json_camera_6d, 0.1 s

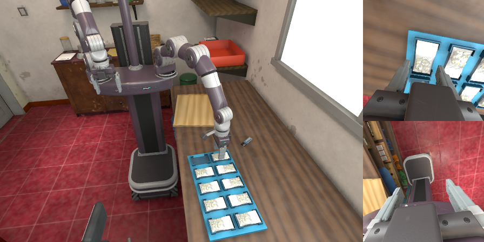R -355 -152 976, 4 79 61, -99 9 -5, 94. L 186 152 981, 4 79 61, 17 60 -79, 58. Base. Camera 785, -4 -79 -61
{"right": {"position": [-0.355, -0.152, 0.976], "rotation": [0.100, 0.607, -0.788, -0.994, 0.092, -0.055], "gripper": 0.094}, "left": {"position": [0.186, 0.152, 0.981], "rotation": [0.985, -0.136, 0.109, 0.169, 0.595, -0.786], "gripper": 0.058}, "base": [0.000, 0.000, 0.000]}

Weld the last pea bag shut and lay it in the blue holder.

{"right": {"position": [-0.355, -0.152, 0.975], "rotation": [0.100, 0.606, -0.789, -0.994, 0.092, -0.055], "gripper": 0.094}, "left": {"position": [0.186, 0.118, 0.963], "rotation": [0.986, -0.129, 0.103, 0.161, 0.598, -0.785], "gripper": 0.092}, "base": [0.000, 0.000, 0.000]}
